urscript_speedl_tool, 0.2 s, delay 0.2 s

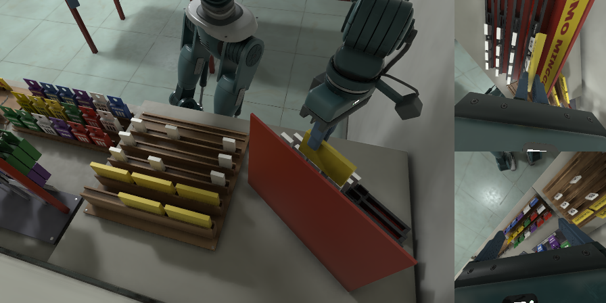R -390 321 655, 0 100 0, 65 0 -76, 110. L 142 411 289, -12 99 -9, -78 -15 -61, 10. Base. Camera 695, -4 84 55, 100 4 0

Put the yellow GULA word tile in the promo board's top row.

speedl(in_tool([0.000, 0.000, 0.000, 0.00, 0.00, 0.00]), a=5) # right
rq_move(0) # right
speedl(in_tool([0.219, -0.019, -0.009, 0.00, -0.01, 0.03]), a=5) # left
rq_move(255) # left
set_base([0.000, 0.000, 0.00])
